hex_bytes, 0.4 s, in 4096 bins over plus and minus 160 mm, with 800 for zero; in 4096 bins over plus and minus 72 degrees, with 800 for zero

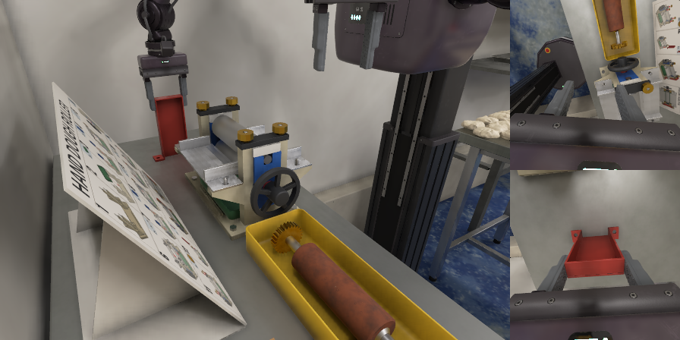R -227 238 825, 0 100 0, -88 0 -48, 72. L 125 79 480, 0 100 0, -99 0 -15, 60. Base. Camera 391, 0 47 88, 100 1 0

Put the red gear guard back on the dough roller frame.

8117F97428008008006B980080080080080080074E800800800
